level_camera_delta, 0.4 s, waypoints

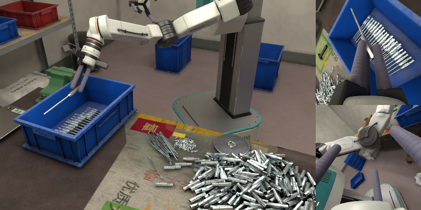R -59 432 1609, 26 7 -96, -96 -11 -27, 116. L -312 543 991, -37 73 -57, -52 35 78, 19. Camera 1378, -1 53 85, 100 2 0

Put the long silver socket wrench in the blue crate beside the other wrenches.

R500500500500500500500 L491508502500499500481
